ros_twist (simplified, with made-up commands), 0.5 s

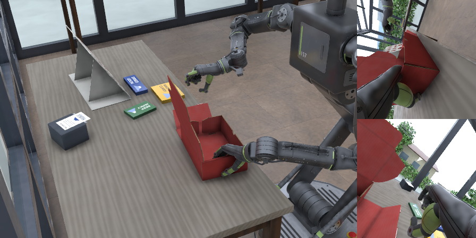R 457 -270 127, 61 -5 -79, 78 -14 61, 29, tips 16 16 107, 16 77 108, 6 43 74, -10 40 66, -21 39 59. L 521 130 19, 52 -17 -84, 9 99 -14, 5, tips 11 -35 123, 20 -55 123, 3 -56 126, -12 -60 121, -28 -61 109. Base. Camera 1037 1166 975, -28 -80 -54, -93 37 -7

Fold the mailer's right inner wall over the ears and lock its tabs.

right_twist: {linear: {x: 0.000, y: 0.000, z: 0.000}, angular: {x: 0.00, y: 0.00, z: 0.00}}
right_gripper: {position: 0.096}
right_thumb: {thumb_x: -0.002, thumb_y: -0.055, thumb_z: 0.033}
right_index: {index_x: 0.010, index_y: 0.056, index_z: 0.034}
right_middle: {middle_x: -0.004, middle_y: 0.120, middle_z: 0.101}
right_ring: {ring_x: -0.007, ring_y: 0.119, ring_z: 0.112}
right_little: {little_x: -0.011, little_y: 0.098, little_z: 0.093}
left_twist: {linear: {x: 0.000, y: 0.000, z: 0.000}, angular: {x: 0.00, y: 0.00, z: 0.00}}
left_gripper: {position: 0.000}
left_thumb: {thumb_x: 0.000, thumb_y: 0.000, thumb_z: 0.000}
left_index: {index_x: 0.000, index_y: 0.000, index_z: 0.000}
left_middle: {middle_x: 0.000, middle_y: 0.000, middle_z: 0.000}
left_ring: {ring_x: 0.000, ring_y: 0.000, ring_z: 0.000}
left_little: {little_x: 0.000, little_y: 0.000, little_z: 0.000}
cmd_vel: {linear: {x: 0.000, y: 0.000}, angular: {z: 0.000}}
